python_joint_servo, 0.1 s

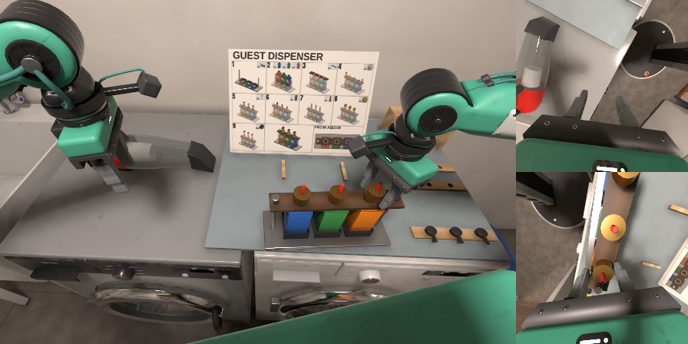R joints 119 75 -114 140 99 -87 142, 366 -309 169, -1 0 -100, 98 21 -1, 46. L joints 103 45 -84 124 -74 97 -8, 443 158 251, 0 0 -100, -100 -3 0, 54. Torso joints 631. Base. Camera 131 -16 568, 64 -13 -76, -20 -98 0
right.servo_j([2.085, 1.302, -1.995, 2.443, 1.720, -1.520, 2.471])
right.gripper.move(0.046)
left.servo_j([1.797, 0.779, -1.469, 2.162, -1.294, 1.697, -0.137])
left.gripper.move(0.054)
torso.move(0.631)
base.move(0.000, 0.000, 0.000)

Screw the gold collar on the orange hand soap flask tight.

right.servo_j([2.082, 1.299, -1.993, 2.441, 1.720, -1.520, 1.982])
